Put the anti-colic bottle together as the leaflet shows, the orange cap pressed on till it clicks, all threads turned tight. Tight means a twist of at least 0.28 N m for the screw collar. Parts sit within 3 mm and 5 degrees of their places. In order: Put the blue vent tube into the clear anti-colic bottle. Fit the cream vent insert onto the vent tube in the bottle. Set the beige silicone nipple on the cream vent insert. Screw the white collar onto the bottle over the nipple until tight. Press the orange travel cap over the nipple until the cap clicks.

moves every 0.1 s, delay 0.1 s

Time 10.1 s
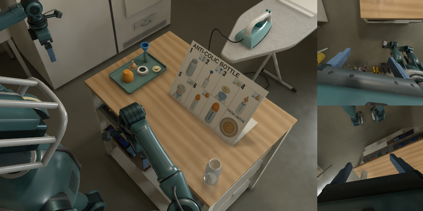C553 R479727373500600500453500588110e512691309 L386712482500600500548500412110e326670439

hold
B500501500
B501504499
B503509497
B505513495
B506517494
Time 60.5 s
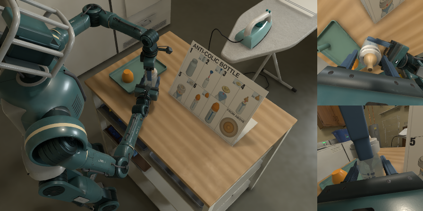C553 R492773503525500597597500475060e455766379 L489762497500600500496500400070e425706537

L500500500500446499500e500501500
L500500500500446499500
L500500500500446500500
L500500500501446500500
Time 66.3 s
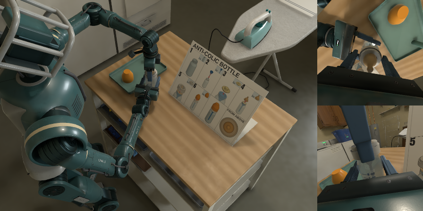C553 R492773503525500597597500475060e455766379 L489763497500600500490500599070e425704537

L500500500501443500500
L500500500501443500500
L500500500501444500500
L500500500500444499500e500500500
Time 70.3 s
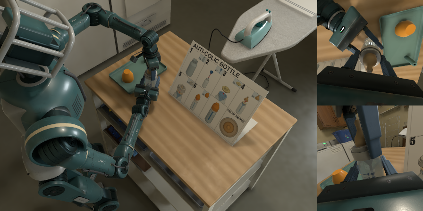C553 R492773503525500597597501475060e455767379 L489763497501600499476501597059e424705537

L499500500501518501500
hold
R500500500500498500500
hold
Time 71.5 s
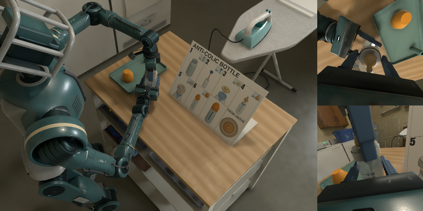C553 R492773503525500597597500475060e456766379 L488763497500600500497500600068e425704537

L500458499
L499460501500499500508
L494472504
L488488509e486492508
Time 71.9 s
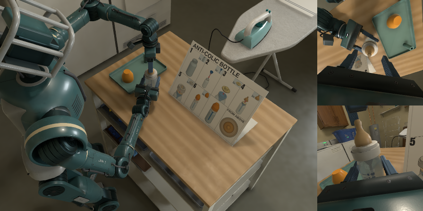C553 R492773503525500597597500475060e455766379 L488746498500600500496500600076e424698537

L479508515500499500500
L472524520500498500500
L468533522
L468534522500498500500
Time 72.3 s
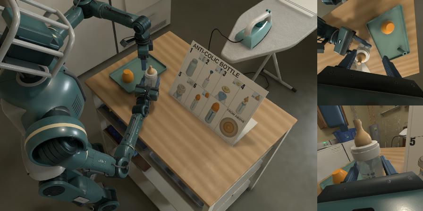C553 R492773503525500597597500475060e456766379 L477753505500600500494500600076e412700543

L468534522500498500500
L467534523500498501500
L468533522500498501500
L471533520500498500500
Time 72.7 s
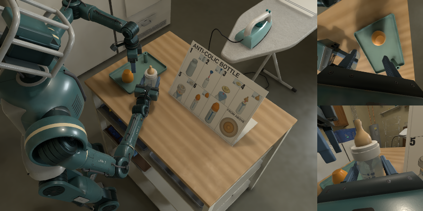C553 R492773503525500597597500475060e456766379 L466765514500600500492500600076e401704547

L479532515
L488528508
L496516503
L499506501
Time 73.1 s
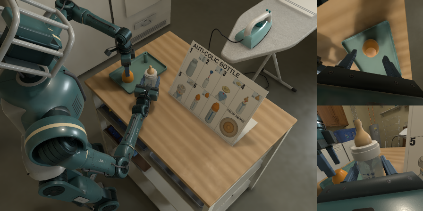C553 R492773503525500597597500475060e455766379 L458778519500600500490500600076e391707548

hold
hold
L500511500
L500522500
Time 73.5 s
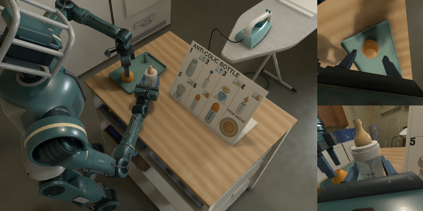C553 R492773503525500597597500475060e455766379 L458779519500600500490500600076e391707548

L499527500e506504499
L499525500e505505499
L500518500
L499512500
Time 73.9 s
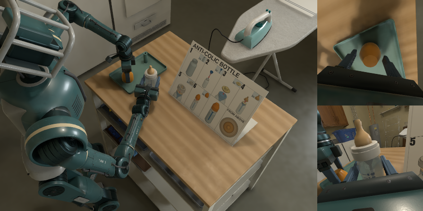C553 R492773503525500597597500475060e456767378 L458789519500600500490500599076e393709548

L500505500
hold
hold
L499500500500500500475
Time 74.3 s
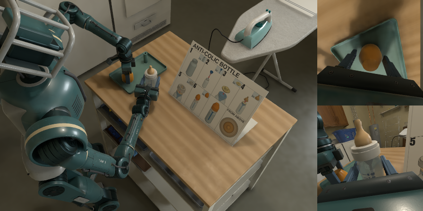C553 R492773503525500597597500475060e456767378 L458791519500600500490500599076e393711548

hold
hold
hold
hold
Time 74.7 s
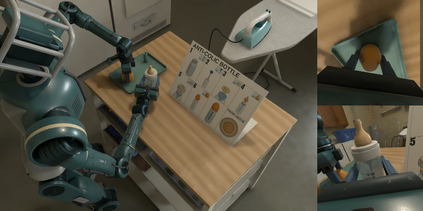C553 R492773503525500597597500475060e456767378 L458791519500600500490500599056e393711548

hold
L501482500
L503464499500500500495
R500500500 L508455495500501500500
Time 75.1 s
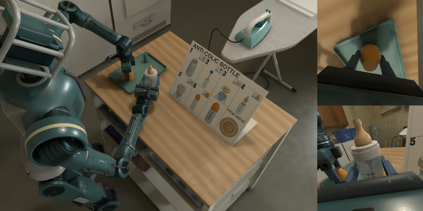C553 R492773503525500597597500475060e456767378 L458784519500600500490500599055e392708548

L513456491500503500500
L520456486500505500500
L525456483500506500500e528487496
L527456481500507501500
